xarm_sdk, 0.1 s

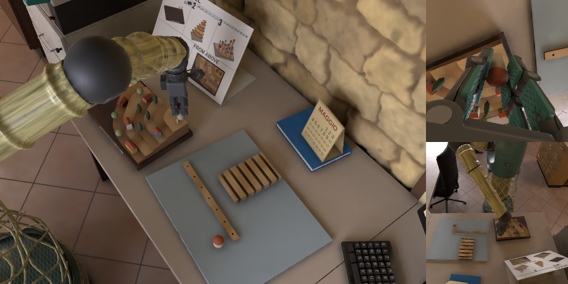R 803 -47 155, 0 -1 -100, -51 -86 0, 23. Base. Camera 427 -887 1217, 30 51 -81, 86 -52 0
arm.set_servo_cartesian([802.8, -46.6, 154.5, 179.8, -0.4, -30.4])
arm.set_gripper_position(174)
base.move(0.0, 0.0, 0.0)

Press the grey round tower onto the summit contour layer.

arm.set_servo_cartesian([799.1, -43.9, 152.2, 179.8, -0.4, -30.4])
arm.set_gripper_position(0)
base.move(0.0, 0.1, 0.0)
